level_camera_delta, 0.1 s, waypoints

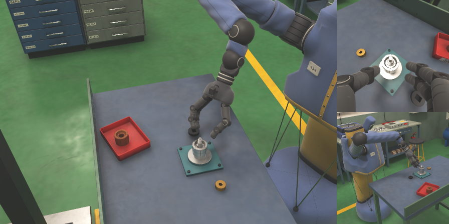R 92 898 932, -39 79 -47, -77 0 64, 56, tips 0 -40 176, 15 39 178, -15 39 178. Base. Camera 1886, -3 66 75, 100 5 0

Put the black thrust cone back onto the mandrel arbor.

R490497536520500483499t500500500i500500500 B500500500
